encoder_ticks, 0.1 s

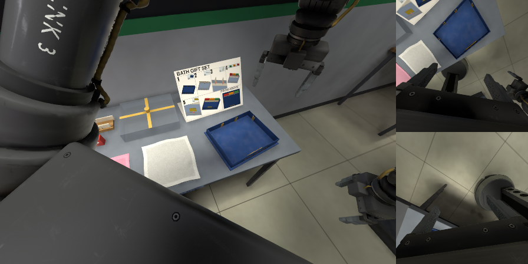R joints 104 58 -119 126 -72 -3 65, 397 -376 167, 1 0 -100, -100 0 -1, 110. L joints 142 -15 -139 80 -29 59 -165, 522 -32 431, 1 0 -100, 0 -100 0, 110. Torso joints 797. Base. Head 25 54. Camera 111 31 683, 53 25 -81, 42 -91 0
3237,2713,697,3485,1227,2009,2791,110,3669,1882,466,2958,1717,2720,176,110,797,0,0,2048,2332,2665

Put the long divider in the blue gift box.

3239,2714,697,3490,1226,2009,2795,110,3672,1884,468,2963,1717,2719,178,110,797,52,0,2048,2332,2665
